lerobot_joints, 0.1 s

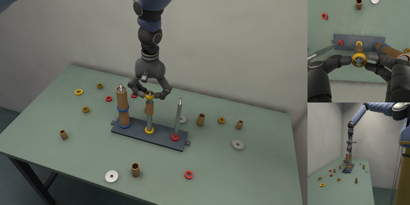R joints 38 124 -90 120 -39 2 58, 150 -798 241, -1 0 -100, 87 49 -1, 32, tips 0 -28 158, 15 26 159, -15 27 159. Torso joints 848. Base. Camera -330 -358 859, 51 -49 -71, -68 -74 2
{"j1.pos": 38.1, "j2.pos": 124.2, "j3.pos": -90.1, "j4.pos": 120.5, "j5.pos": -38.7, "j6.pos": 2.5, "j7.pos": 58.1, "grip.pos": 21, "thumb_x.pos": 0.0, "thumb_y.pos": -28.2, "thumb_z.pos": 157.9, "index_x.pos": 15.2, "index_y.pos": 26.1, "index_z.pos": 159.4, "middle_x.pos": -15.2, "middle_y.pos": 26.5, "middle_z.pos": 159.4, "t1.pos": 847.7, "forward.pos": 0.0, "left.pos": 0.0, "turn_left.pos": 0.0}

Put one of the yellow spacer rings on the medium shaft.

{"j1.pos": 38.2, "j2.pos": 123.0, "j3.pos": -91.3, "j4.pos": 119.9, "j5.pos": -37.7, "j6.pos": 1.5, "j7.pos": 58.0, "grip.pos": 11, "thumb_x.pos": 0.0, "thumb_y.pos": -25.0, "thumb_z.pos": 156.8, "index_x.pos": 15.2, "index_y.pos": 24.2, "index_z.pos": 158.7, "middle_x.pos": -15.2, "middle_y.pos": 23.8, "middle_z.pos": 158.6, "t1.pos": 847.7, "forward.pos": 0.0, "left.pos": 0.0, "turn_left.pos": 0.0}
